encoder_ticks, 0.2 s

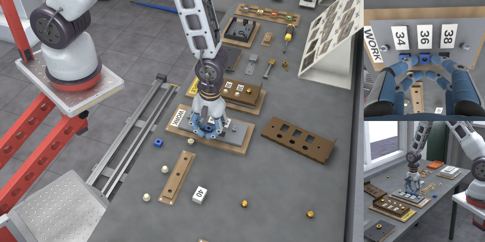R joints 66 37 123 -1 19 1, 444 -413 40, 0 -1 -100, 41 -91 1, 25, tips 18 -20 146, 18 21 147, -18 10 143, -18 -10 143. Torso joints 459. Base. Camera -115 -864 830, 49 49 -72, 71 -70 1
2795,2472,3450,2039,2266,2056,25,18,-20,146,18,21,147,-18,10,143,-18,-10,143,459,0,0,2048

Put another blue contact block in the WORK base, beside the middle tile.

2795,2471,3450,2039,2267,2059,29,18,-22,146,18,23,147,-18,20,146,-18,-20,146,459,0,0,2048
